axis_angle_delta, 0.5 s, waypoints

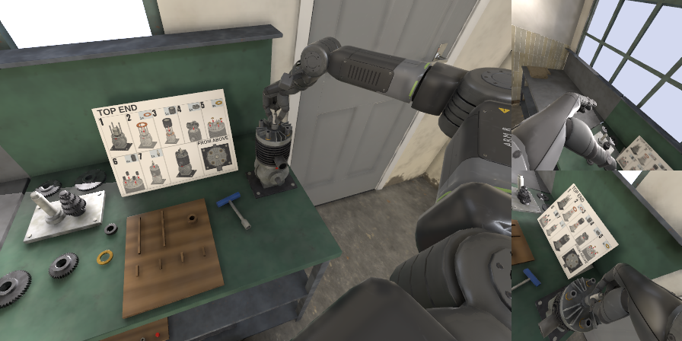R 531 -428 1071, -1 0 -100, 97 25 -1, 0, tips 16 38 122, 16 58 123, 7 44 71, -10 41 62, -21 40 56. L 282 351 1432, 71 -55 -43, -63 -78 -3, 96, tips 15 12 123, 21 -106 124, 4 -106 125, -13 -107 122, -28 -104 102. Base. Head -34 45. Camera 58 -45 1471, 58 -39 -71, -55 -83 0

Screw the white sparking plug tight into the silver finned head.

right position: -1.3 -1.8 0.1; rotation: -0.60 -0.71 -0.37 0.1; gripper: 0.4; thumb: 0.0 -0.8 0.3; index: -0.1 0.6 0.2; middle: 0.0 0.0 0.1; ring: 0.0 0.0 -0.1; little: 0.1 0.1 0.0
left position: -0.2 0.2 0.0; rotation: -0.73 -0.33 0.60 0.1
base: 0.0 0.0 0.1
head: 0.8 -0.3
